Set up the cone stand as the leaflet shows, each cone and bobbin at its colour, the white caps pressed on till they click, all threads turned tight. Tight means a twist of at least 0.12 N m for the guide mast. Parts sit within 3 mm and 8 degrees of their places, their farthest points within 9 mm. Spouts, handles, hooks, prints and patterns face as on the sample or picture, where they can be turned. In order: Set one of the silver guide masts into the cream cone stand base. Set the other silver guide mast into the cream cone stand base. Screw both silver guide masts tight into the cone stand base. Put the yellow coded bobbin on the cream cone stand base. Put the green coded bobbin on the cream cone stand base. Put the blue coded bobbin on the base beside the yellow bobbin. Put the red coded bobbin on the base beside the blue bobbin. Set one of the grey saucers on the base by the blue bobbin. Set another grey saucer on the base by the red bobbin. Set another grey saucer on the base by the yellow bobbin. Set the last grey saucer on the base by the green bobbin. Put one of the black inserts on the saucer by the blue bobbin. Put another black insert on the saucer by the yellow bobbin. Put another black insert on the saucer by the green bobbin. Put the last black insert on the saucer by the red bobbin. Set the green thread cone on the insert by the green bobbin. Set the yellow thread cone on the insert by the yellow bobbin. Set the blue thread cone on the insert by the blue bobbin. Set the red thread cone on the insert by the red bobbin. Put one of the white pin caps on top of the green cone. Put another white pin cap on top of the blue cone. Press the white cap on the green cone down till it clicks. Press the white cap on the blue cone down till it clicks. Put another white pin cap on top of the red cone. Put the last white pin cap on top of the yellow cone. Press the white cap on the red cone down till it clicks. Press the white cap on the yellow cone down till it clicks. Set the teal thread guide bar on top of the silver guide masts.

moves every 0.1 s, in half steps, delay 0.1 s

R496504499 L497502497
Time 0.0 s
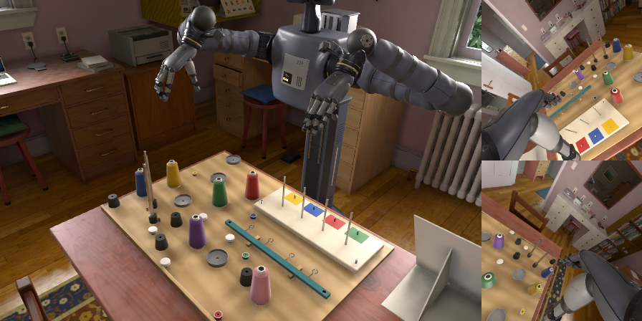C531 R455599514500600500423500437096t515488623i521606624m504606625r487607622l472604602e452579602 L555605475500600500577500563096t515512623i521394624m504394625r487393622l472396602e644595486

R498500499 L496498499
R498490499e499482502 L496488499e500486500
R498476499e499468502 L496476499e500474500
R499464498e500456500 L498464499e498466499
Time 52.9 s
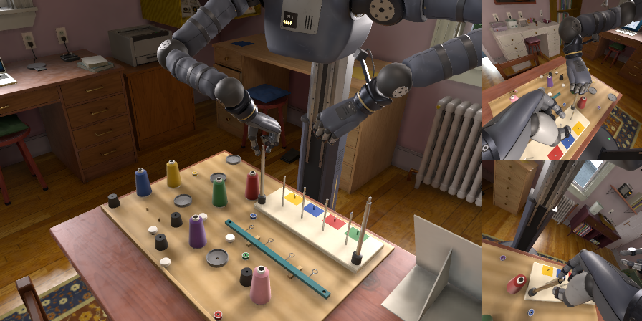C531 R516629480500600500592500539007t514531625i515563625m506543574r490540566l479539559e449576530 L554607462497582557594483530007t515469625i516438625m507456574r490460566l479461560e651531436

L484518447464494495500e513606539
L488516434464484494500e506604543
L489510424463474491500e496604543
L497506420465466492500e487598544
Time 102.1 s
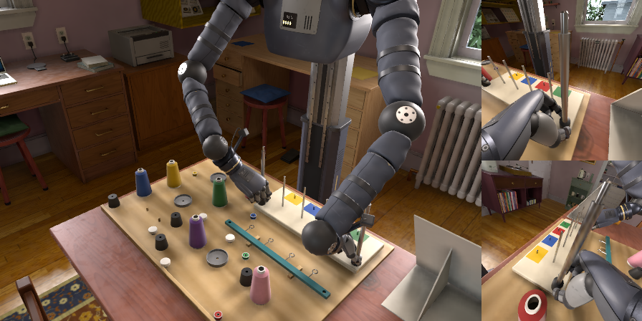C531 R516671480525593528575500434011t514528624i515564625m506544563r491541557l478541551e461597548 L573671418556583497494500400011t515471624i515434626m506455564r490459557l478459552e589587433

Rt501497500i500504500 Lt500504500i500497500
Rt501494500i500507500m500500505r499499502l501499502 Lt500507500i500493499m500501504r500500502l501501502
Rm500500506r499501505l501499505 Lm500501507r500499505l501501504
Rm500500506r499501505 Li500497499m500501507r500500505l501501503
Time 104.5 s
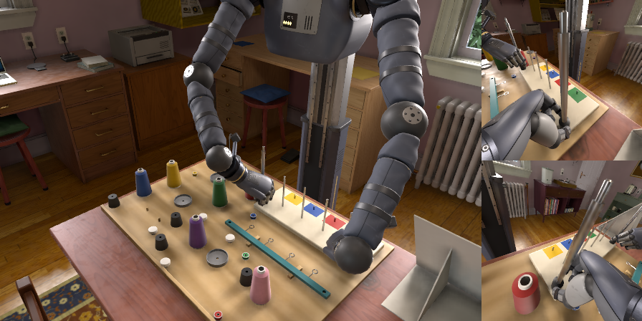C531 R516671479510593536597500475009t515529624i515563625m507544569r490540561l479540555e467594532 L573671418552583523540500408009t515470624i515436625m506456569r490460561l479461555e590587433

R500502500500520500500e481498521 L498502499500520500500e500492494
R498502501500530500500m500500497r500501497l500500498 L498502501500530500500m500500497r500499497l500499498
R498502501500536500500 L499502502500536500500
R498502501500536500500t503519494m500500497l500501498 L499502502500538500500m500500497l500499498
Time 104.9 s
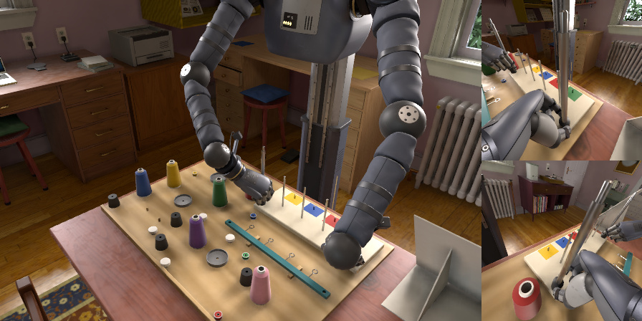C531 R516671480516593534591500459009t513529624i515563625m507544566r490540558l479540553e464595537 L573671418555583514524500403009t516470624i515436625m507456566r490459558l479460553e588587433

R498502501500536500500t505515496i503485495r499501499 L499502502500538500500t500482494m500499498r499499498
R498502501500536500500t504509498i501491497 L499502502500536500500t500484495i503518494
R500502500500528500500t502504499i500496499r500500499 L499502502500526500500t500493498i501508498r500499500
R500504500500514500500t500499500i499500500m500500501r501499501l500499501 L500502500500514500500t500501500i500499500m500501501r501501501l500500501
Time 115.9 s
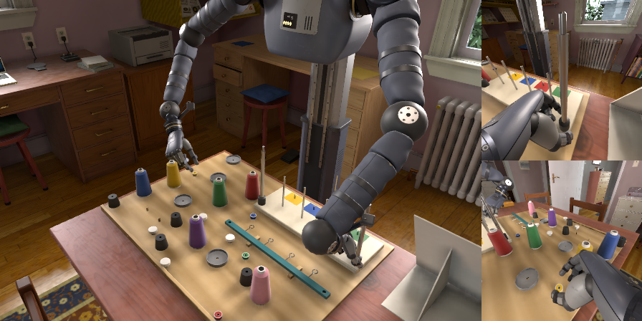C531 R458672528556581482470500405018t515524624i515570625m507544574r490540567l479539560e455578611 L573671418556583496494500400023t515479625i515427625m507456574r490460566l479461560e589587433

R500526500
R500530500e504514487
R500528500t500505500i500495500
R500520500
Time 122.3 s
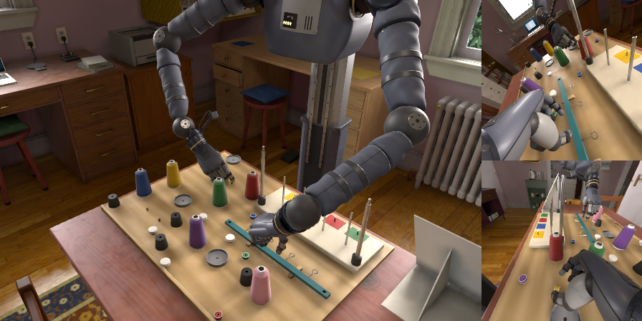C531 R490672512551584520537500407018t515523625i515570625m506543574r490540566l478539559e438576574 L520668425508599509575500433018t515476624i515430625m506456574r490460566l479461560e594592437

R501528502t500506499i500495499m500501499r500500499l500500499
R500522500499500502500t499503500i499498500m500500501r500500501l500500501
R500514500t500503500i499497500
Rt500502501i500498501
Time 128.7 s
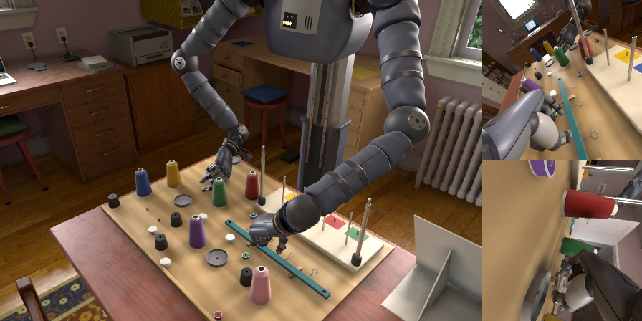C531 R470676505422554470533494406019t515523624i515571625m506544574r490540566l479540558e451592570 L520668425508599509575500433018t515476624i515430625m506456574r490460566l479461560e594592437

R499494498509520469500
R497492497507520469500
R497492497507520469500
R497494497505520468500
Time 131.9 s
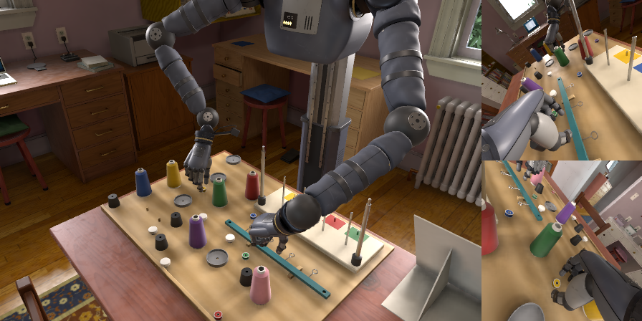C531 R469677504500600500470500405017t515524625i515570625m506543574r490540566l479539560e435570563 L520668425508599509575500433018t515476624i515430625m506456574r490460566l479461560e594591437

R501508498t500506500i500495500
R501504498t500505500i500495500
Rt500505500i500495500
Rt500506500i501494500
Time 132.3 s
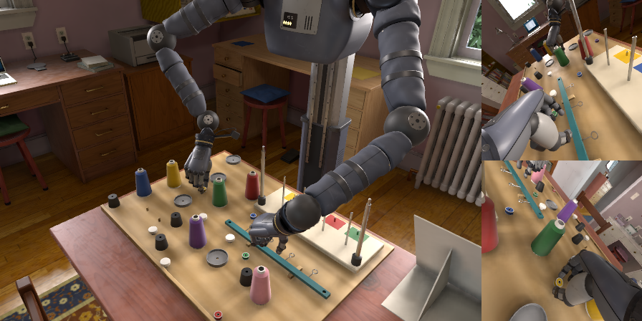C531 R469679504500600500470500405007t515532625i515564626m506543574r490540566l479539560e435572563 L520668425508599509575500433018t515476624i515430625m506456574r490460566l479461560e594591437

Rt500504499i500497499
Rt501509497i501493497m500500498r500500499l500500499
Rt501513495i502488496m500500497r500500497l500500497
Rt501514495i502487496m500500497l501500497
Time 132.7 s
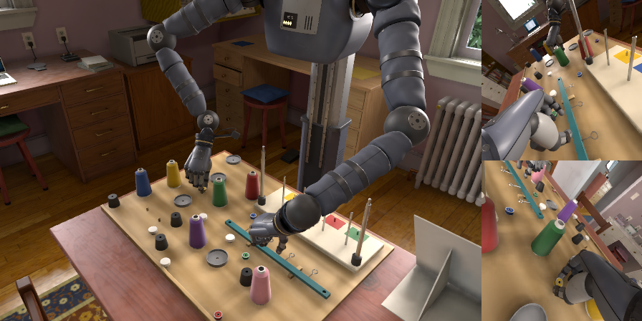C531 R469678504500600500470500405005t515533625i515562625m506544574r490540566l479539560e435572563 L520668425508599509575500433018t515476624i515430625m506456574r490460566l479461560e594592437

Rm500500497r500500497
R501496502m500500497r500500497l501501498 L496502501500496500500
R501484502m500500497l500500498 L489504501499492502500
R515474507i502487496m500500497r500500497l500500498 L482506503498484501500
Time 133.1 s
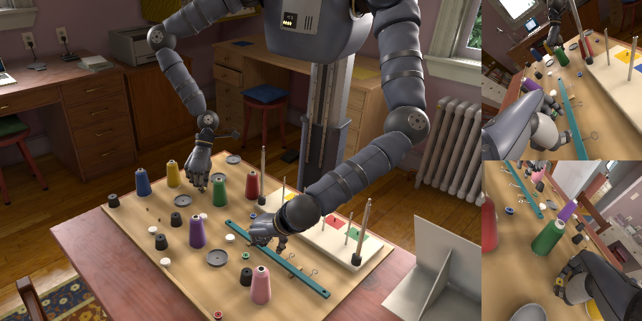C531 R469678504500600500470500405003t515534624i515562625m507544570r490540562l479540556e435571563 L519668425508599510575500434018t515476624i515430625m506456574r490460566l479461560e594592438

R537472517m500500497r500500497l500500498 L480506504495474503500
R564476530e505512525 L478506504495466503500
R585480538m500500497r500501498l500501498e516530532 L478506504494462505500
R596484543e525542535 L477506506494462505500
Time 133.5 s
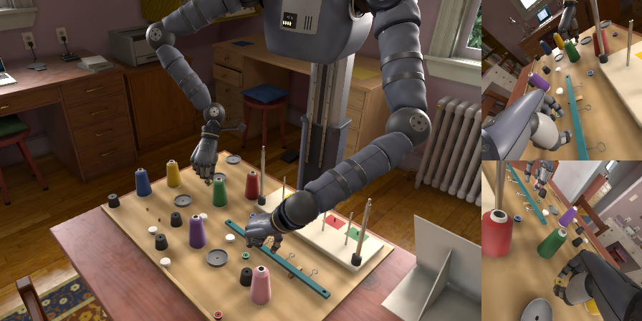C531 R476672507500600500470500405003t515534624i515562625m507544566r490540559l479540554e435571566 L515669425505600508586500449018t515476624i515430625m506456574r490460566l479461560e596593439

R596488543e531548530 L477506506495462503500
R597492533m500501498r499501499l500501499 L476506503493462502500
R598492521e543556504 L475508505493462502500
R596490506e550558500 L475508505493462502500
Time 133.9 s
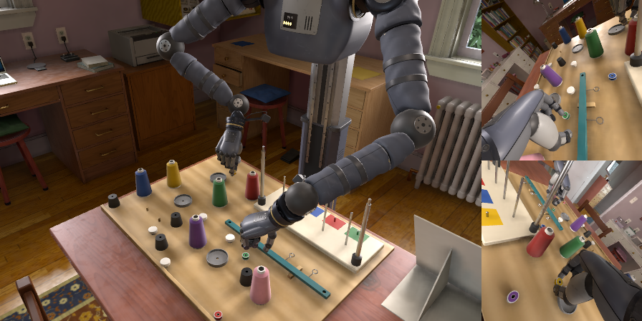C531 R497669516500600500470500405003t515534624i515562625m507544564r490541557l478541552e441581571 L510670426501600505597500475018t515476624i515430625m506456574r490460566l479461560e600596442

R592490492t502512496r500501499l500500499 L477508506494464500500
R588490472 L478506504496472501500
R583492454 L480506503498480501500
R577492437e562546452 L487504500
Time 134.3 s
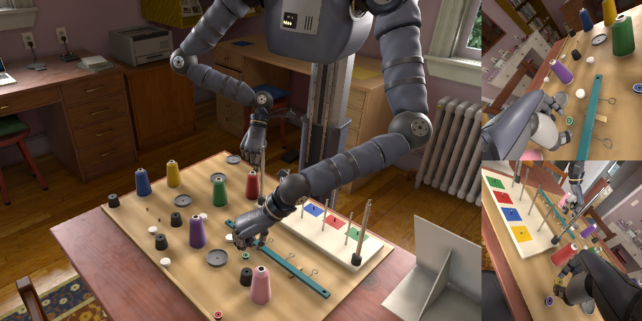C531 R517666515500600500470500405004t515534624i515562625m507545563r490542556l478542551e453593568 L505671427500600501600500500018t515476624i515430625m506456574r490460566l479461560e600599447

R572492428e568546462 L494504500498496499500
R569492423e578546475
R566494419e588546485 L502502501500500500500
R558500425e588540493
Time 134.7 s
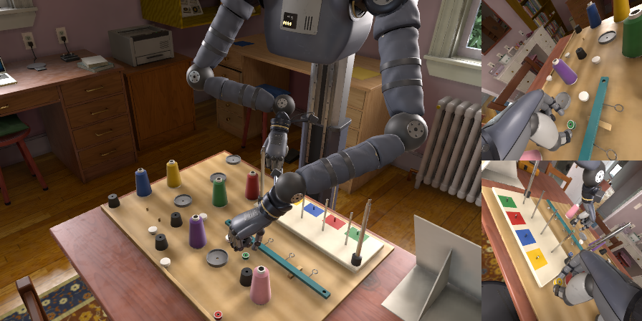C531 R532664500500600500470500405004t516534624i515562625m507545563r490542556l478541551e468604559 L503672427500600500600500505018t515476624i515430625m506456574r490460566l479461560e599600448

R547508439e580532499
R530516461e558520507
R513524483e534512512
R501520496e513506512
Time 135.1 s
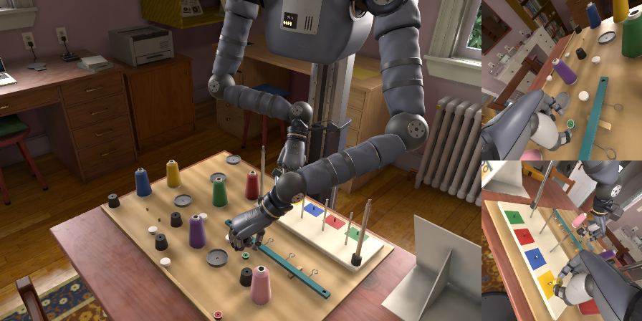C531 R543665487500600501470501405004t516534624i515562625m507545563r490542556l478541551e485611559 L503672427500600500600500505018t515476624i515430625m506456574r490460566l479461560e600600448

R498510499
hold
hold
hold
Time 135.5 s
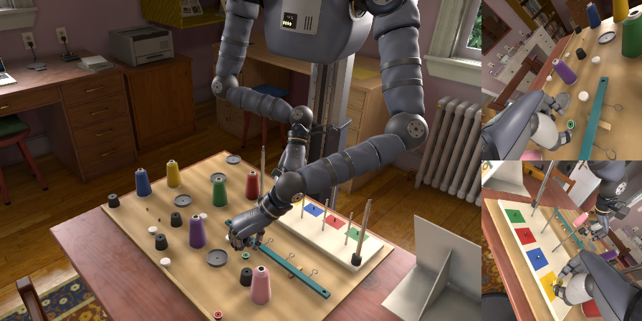C531 R543668486500600500470500405004t516534624i515562625m507545563r490542556l478541551e487612560 L503672427500600500600500505018t515476624i515430625m506456574r490460566l479461560e600600448

hold
R502506501e504500507 L499516502
R501510502e511502514 L499528502
R501512502e512504516 L499532502
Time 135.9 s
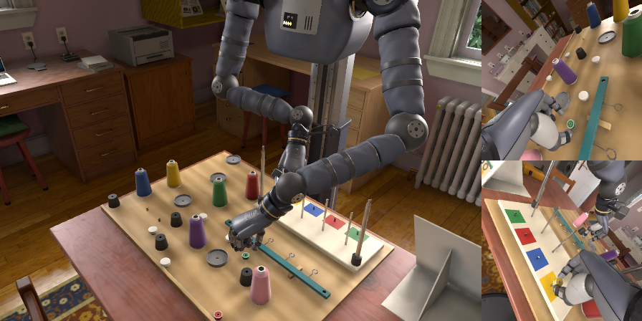C531 R543668486500600500470500405004t516534624i515562625m507545563r490542556l478541551e487612561 L503673427500600500600500505018t515476624i515430625m506456574r490460566l479461560e599600448

R499514502e510504516 L500528500t500496500i500504500
R500516500e507502511 L500520500i500505500
R500516500 L500512500t500496500i500505500
R500518500498500499500 Lt500496500i500505500
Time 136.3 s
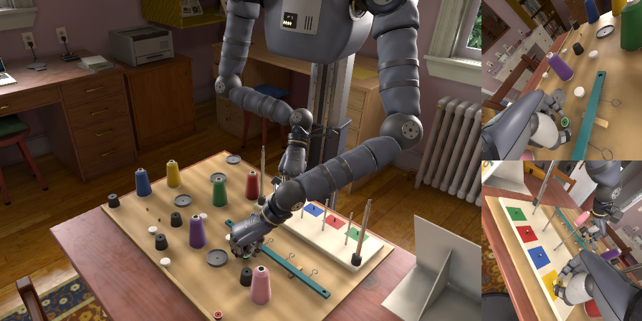C531 R543670487500600500470500405004t516534624i515562625m507545563r490542556l478541551e490612563 L503678427500600500600500505014t515474624i515433626m506457574r490460566l479461560e597601449

R500518500t500512496i502486495r500501500 L500504500i500505500
R500514500 Lt500497500i500506500
R500510500t500509498i502489497 L500504500t500497500i501506500
R500508500t500503499i500497499 Lt500499500i500503499
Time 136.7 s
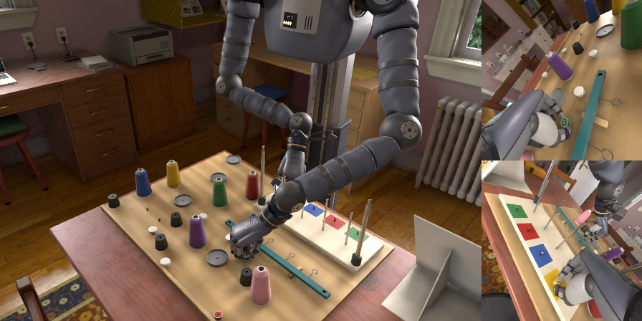C531 R543673487500600499470499405004t515534624i515561625m507545563r490543556l478541551e490612564 L503678427500600500600500505008t515470624i515438626m506456574r490460566l479461560e597601450

R500506500t501500500i500501500r500499500 Lt500495499i501507498m500500499r500500499l500500499
Rt501499500i500503500 Lt501490497i502511496m500500497r500500497l501500497
Rt501497500i500504500 Lt501487496i502513496
Rt501496500i500504500 Li502512496m500500497r500500497l501499497
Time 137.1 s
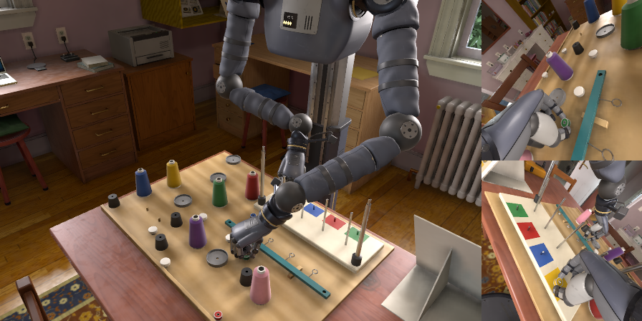C531 R543674487500600499470499405006t515533624i515563625m507545563r490542556l478541551e490612564 L503678427500600500600500505007t515470624i516440626m506456573r491460565l479461558e597601450

Rt500490500i500506500m500499505r500499504l500499504 Lt502487497i502513496m500500497r500500497l501500497
Rt499491500m500499506l500499503 Lm500500497l500500498
Rt499492500m500500506r500499507l501498505 Lm500500497r500500497l500500498
R500500500t500498500m499500506l501500503 L502500501
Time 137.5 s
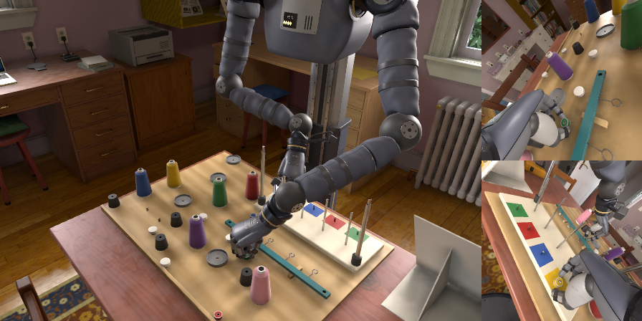C531 R543674487500600499470499405017t516524624i515570625m507544567r490541559l478540554e490612564 L503678427500600500600500505005t514469624i516441626m506456569r491460561l479461555e597601450

R500488500t500501500m499500505r500500504l500500503 L502490501t503487496m500500497r499500497l500499498
R500468500m500500502l500500502 L506476500
R500442500500498500500m500500502r500500502 L528464504500498500500m500500497r500499498l500499498
R496424505l500500501 L555460512500496500500
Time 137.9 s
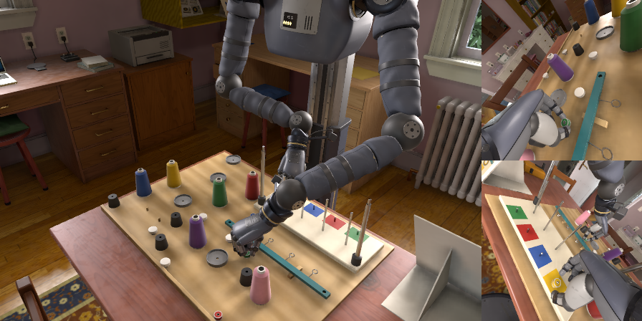C531 R543671487500600499470499405019t515523624i515571625m506544573r490541564l478540557e490612564 L504676427500600500600500505005t515469624i516441626m507456566r490460558l479460553e599600449

R483424522499496498500l500500501 L578460517500492500500
R467434542500494494500 L594462520500490500500m500499498r499499499l500499499
R446450563498492491500 L600466522500488500500
R434464574498492493500l501500501 L600468522502488501500
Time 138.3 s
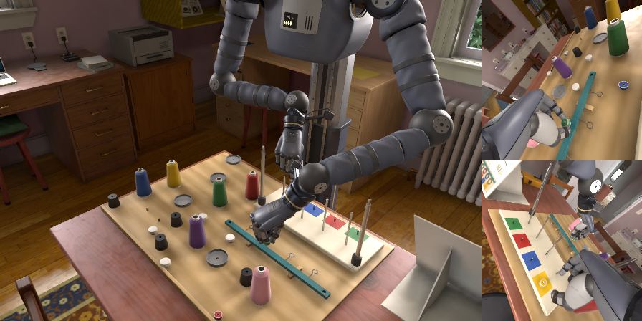C531 R540655491503600499473500404019t515523624i515571625m506544574r490540566l478540559e483611568 L519667431500600499600500510006t515469624i516441626m507456564r490459557l478459551e617597450

R428478581498492493500 L600468522502488499500r500498499
R428486581498492491500 L601468520501488498500
R424490580498492491500 L603470520500488500500
R424492571498492491500 L600472522500488500500
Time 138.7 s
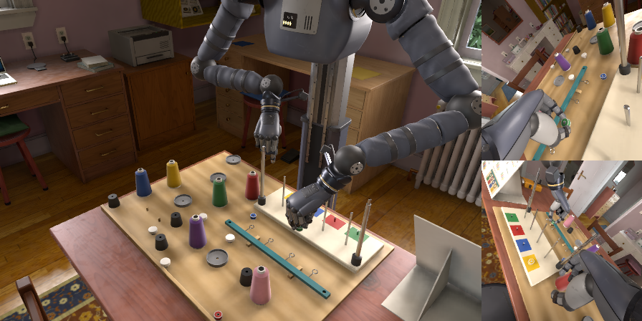C531 R525648507509600497479499402019t515523624i515571625m506544574r490540566l479540559e464600586 L541659435500600500598500519006t515469624i516441626m507455563r490457556l478458551e639587454

R427498549500492494500e428412554 L589476518500488500500
R433502528500494494500e424414511 L575480516501490498500
R440504513500494494500e420414474 L565484513502492499500
R449506497499496496500e425424444 L556492508502494501500
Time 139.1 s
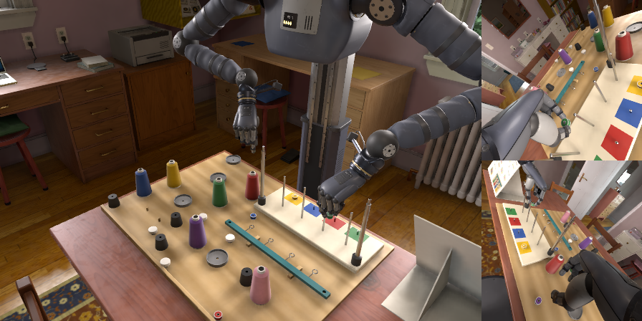C531 R510647519514599497484499401019t515523624i515571625m506544574r490540566l479540559e448581597 L560653440500600500596500527006t515469624i516441626m507455563r490457556l478458551e655572458

R458508485501496496500e438436429 L548498508500496500500
R464508481e450444431 L543498509501496498500
R462508480501498498500e461448440 L543496509501494498500e522458504
R464510466499496496500e464446425 L545506509500494500500e521464508
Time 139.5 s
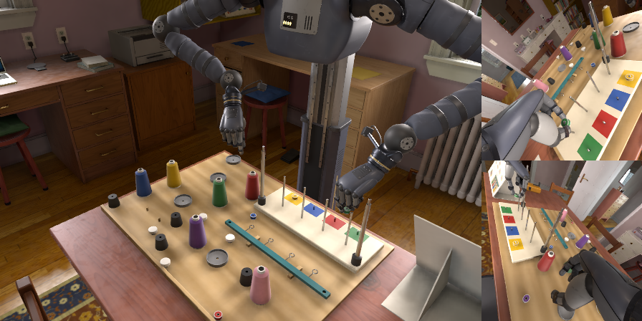C531 R500648517517598497487500401019t515523624i515571625m506544574r490540566l479540559e435567584 L571651442500600501595500531006t515469624i516441626m507455563r490457556l478458551e661562460

R462512445500494494500e467440394 L543520509500494500500e516482522
R464512426500492494500e477438376 L539534508500494500500e514500531
R479510410500492494500e494442358 L527556502498494499500e503528532
R503508399500492494500e513448345 L512572502498494499500
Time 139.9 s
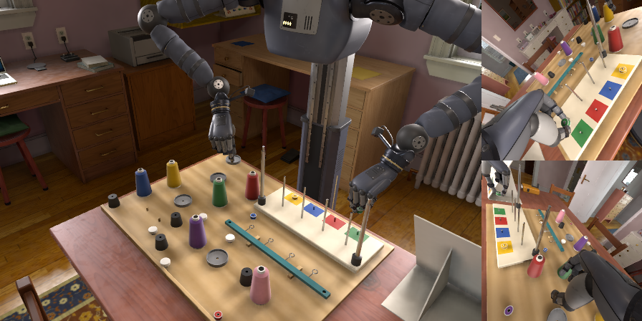C531 R493650506521598498491499400019t515523624i515571625m506544574r490540566l479540559e428556564 L580654444500600501594500535006t515469624i516441626m507455563r490457556l478458551e665558464

R527504397500492494500e532454343 L502564501500496500500
R546502403500492492500e548460354 L500544500
R555506408500492492500e559474372 L500522500
R557516413500492492500e563492396
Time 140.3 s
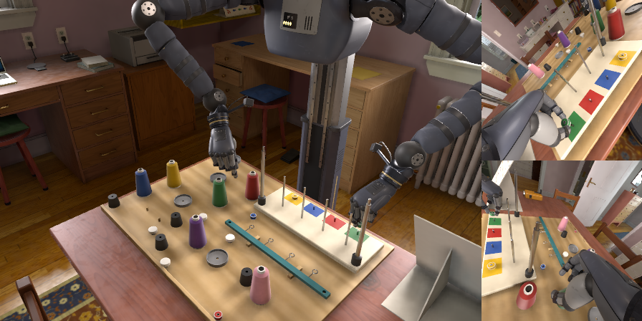C531 R497651485527596499497500400019t515523624i515571625m506544574r490540566l479540559e435547531 L582667444500600500593500538006t515469624i516441626m507455563r490457556l478458551e663567468

R548534429500492492500e551520434
R536552448500494494500 L499502502
R519572472499496496500
R507582490499496496500
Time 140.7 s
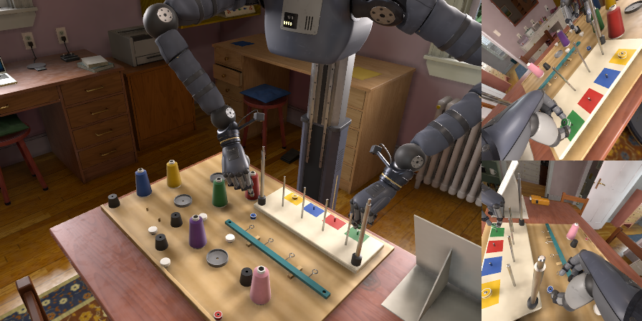C531 R508657469532595502503501400019t515523624i515571625m506544574r490540566l479540559e446551516 L582667444500600500593500538006t515469624i516441626m507455563r490457556l478458551e662568469

R500570500499498498500
R498546501
R499522502
R500508500
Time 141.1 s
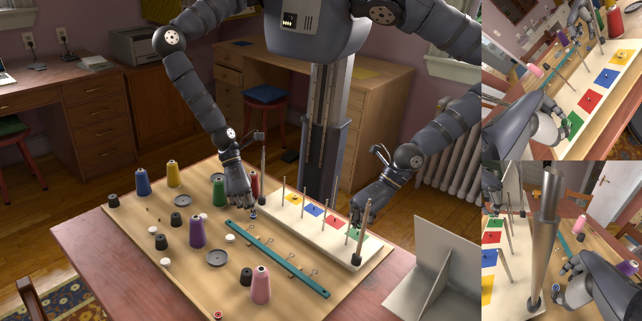C531 R509671468534594502505500400019t515523624i515571625m506544574r490540566l479540559e450565519 L582667444500600500593500538006t515469624i516441626m507455563r490457556l478458551e662568469

hold
hold
R499514502 L501506498
R499528502 L501510498
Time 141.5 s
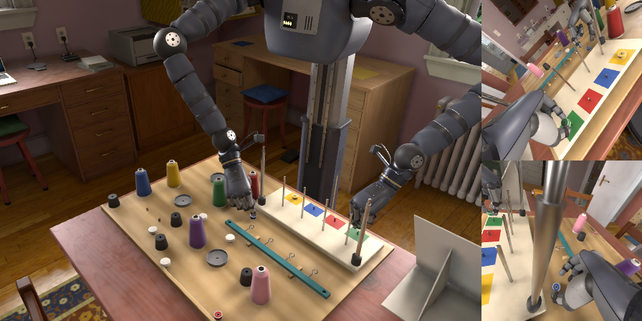C531 R509672468534594502504500400019t515523624i515571625m506544574r490540566l479540559e450565519 L582667444500600500593500538006t515469624i516441626m507455563r490457556l478458551e662568469

R500532500 L499512498499498502500
R500528500t500504500i500496500 L498514499t504487496i502512496
R500520500t500505500 L500516500499500502500
R500512500t500505500i500495500 L500516500
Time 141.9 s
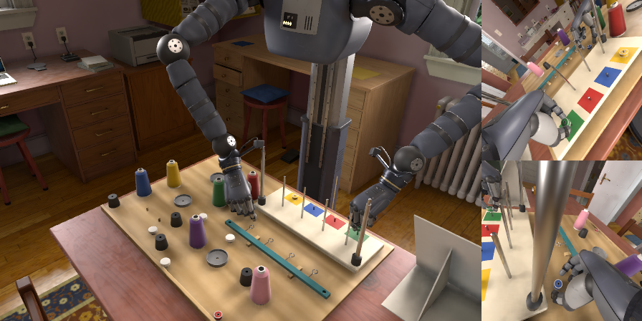C531 R509677468534594502505500400018t515524624i516570625m506544574r490540566l479540559e452570521 L582669444499600500592501539006t515468624i516441626m507455563r490457556l478458551e662570469

R498506499t500505500i500495500 L500516500
Rt500504500i500495500 L500518500
R500504500t500504500i500495500 L500516500t501487496
Rt499505500i500495500 L500512500t500490497i501509497
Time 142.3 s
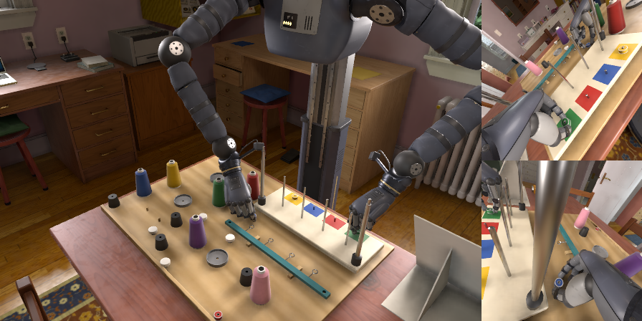C531 R509679468534594502504500400009t516530625i516564626m506544574r490540566l479540559e452572522 L582673444499600500592501538006t517468624i516441626m507455563r490457556l478458551e661572470

Rt499505500i500494500 L500508500t500497499i500503499
Rt500504499i500496499 L500506500t501501500i500499500
Rt500509497i501492497m500500498r500500498l500500498 Lt501502500i500498500
Rt501513495i502488495m500500497r500500497 Lt501503500i500497500
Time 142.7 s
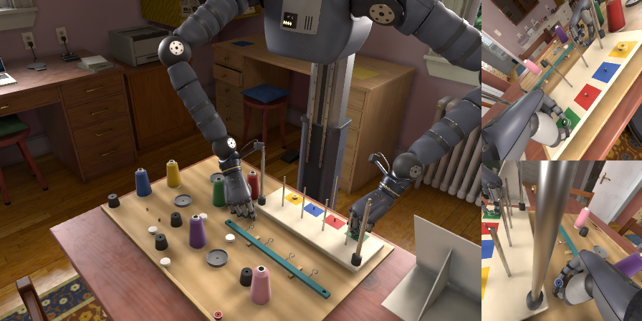C531 R509678468534594502504500400006t515531625i515561626m506544574r490540566l479540559e452572521 L582674444499600500592501538008t516470624i515440626m507455563r490457556l478458551e660573470

Rt501514495m500500497l500500497 Lt500504500i499496500
Rt501515496i502488496m500500497r500500497 Lt499508500i499490500m500501505r500502504l500501504
Rt501512497i502490497m500500497r500500497l501501498 Li499489499m500501504r500501504l500501503
Rt501513496i502489496m500500497r500500497l501501498 Lt499505500i500490499m500501507r500502507l501502505
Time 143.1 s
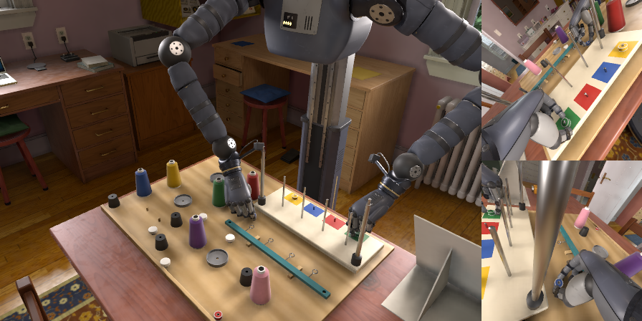C531 R509679468534594502504500400005t515532624i516559625m506544571r490540563l479540556e452572521 L582674444499600500592501538015t517474624i515435626m507455564r490458557l478459551e660573470

R500502500t501514496i502488496m500500497r500500497l500501498 Lt499499500i500497500m500500506l500500503
R500488500m500500497l500500498 Li500502500m500500506r500500504l500500503
R500470500t501512497i501489497m500500497r500501497l500500498 Lr500500502l500500502
R498442501500502500500t501508498i501493498m500500497l500501498 Lt499497500i500501500m499500502r500500503l501501503
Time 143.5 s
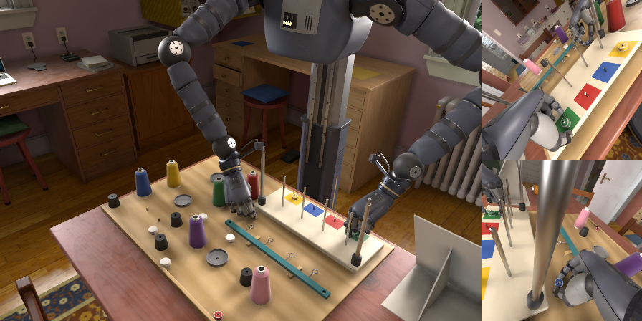C531 R509678468534594502505500400004t515532624i516560625m506544567r490540559l479541554e452571521 L582674444499600500592501538022t516478624i515427625m507456572r490460563l478460556e660573470

R498418508500506500500t501506498i501494498 Lt500493499i501505500r500500501l501501501
R496410526500510500500t501507498i501493498r499501500 Lt500490498i501507499m500500497r500500498l501500498
R495414551501514498500t501508498i501492498 Lt501491498i501509498
R491424572501516498500t501510497i501490497r499501500 Lt500505501i500498501m500500502r500500501l500500502
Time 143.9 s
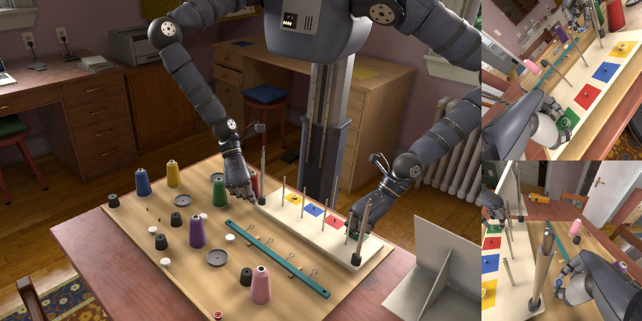C531 R508662470534594500500500400005t515532624i516561626m506544564r490541557l478542552e447556518 L582674444499600500592501538013t515472624i516432625m506456573r490459565l479461558e660573470

R489434586500518500500t502511497i502489496m500501499r500501499e452460555 Li499495501m500500502l500500502
R490444597500518500500t502512497i502488496l500500499e450482577 Lt499508501m500500502
R493456600500518500500t502514496i502487496r500501499e452502592 Lt500506501m500500501l500500501
R506474598501516498500e465524590 Lt500502500
